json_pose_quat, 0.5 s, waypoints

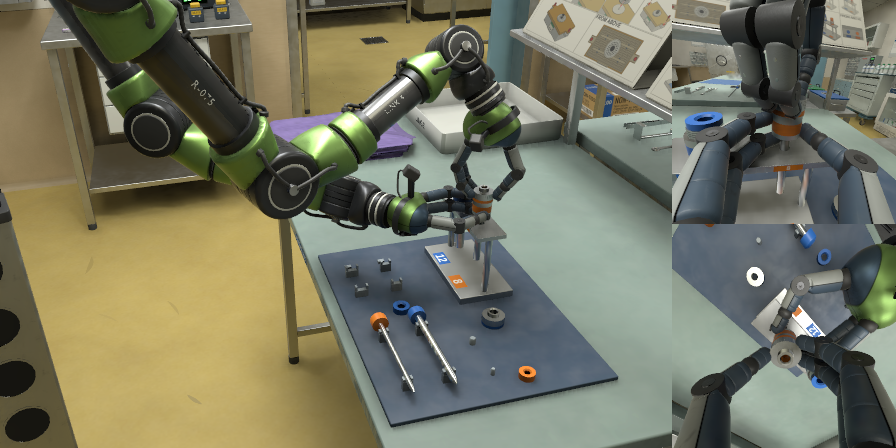R 644 -255 202, -1 1 -100, -59 81 1, 26, tips 0 -22 144, 12 21 146, -12 21 146. L 636 -247 163, 89 -45 0, -45 -89 -1, 21, tips 0 24 145, 12 -19 146, -12 -9 146. Base. Camera -81 -1025 735, 43 75 -50, 86 -51 -2
{"right": {"position": [0.644, -0.255, 0.202], "rotation": [0.001, 0.308, -0.951, -0.007], "gripper": 0.026, "thumb": [0.000, -0.022, 0.144], "index": [0.012, 0.021, 0.146], "middle": [-0.012, 0.021, 0.146]}, "left": {"position": [0.636, -0.247, 0.163], "rotation": [0.161, 0.687, -0.165, 0.689], "gripper": 0.021, "thumb": [0.000, 0.024, 0.145], "index": [0.012, -0.019, 0.146], "middle": [-0.012, -0.009, 0.146]}, "base": [0.000, 0.000, 0.000]}

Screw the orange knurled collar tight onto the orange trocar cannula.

{"right": {"rotation": [0.002, 0.111, -0.994, -0.001], "gripper": 0.029, "thumb": [0.000, -0.023, 0.144], "index": [0.012, 0.023, 0.146], "middle": [-0.012, 0.024, 0.147]}, "left": {"position": [0.636, -0.248, 0.164], "gripper": 0.006, "thumb": [0.000, 0.009, 0.140], "index": [0.012, -0.008, 0.142], "middle": [-0.012, 0.005, 0.141]}}
